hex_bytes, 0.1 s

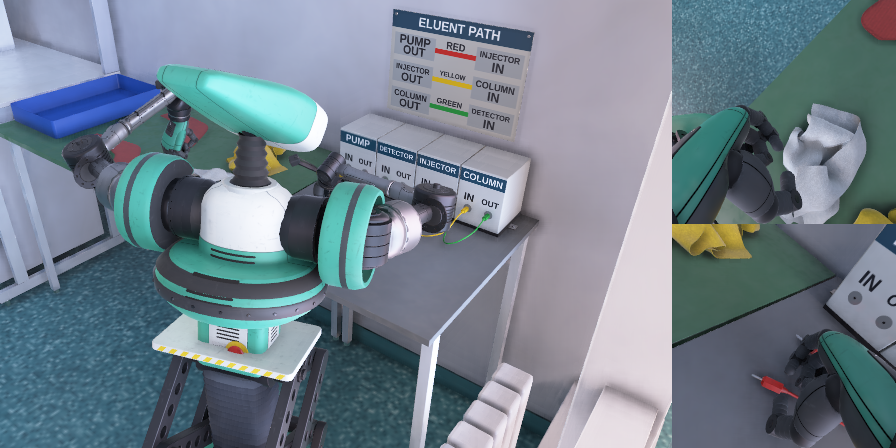R -43 865 1501, -25 97 4, 19 1 98, 15, tips 17 26 106, 17 68 108, 6 44 74, -10 41 66, -21 40 59. L -423 741 1596, 34 80 50, 66 -58 48, 14, tips 17 -27 107, 17 -68 108, 7 -44 74, -10 -41 66, -21 -39 60. Base. Camera 1677, 1 52 85, 100 -2 0

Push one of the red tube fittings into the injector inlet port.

7FF80483E800800800D8A800800800800800800800800800800800800800800800800800800800800800DAF800800800800800800800800800800800800800800800800800800
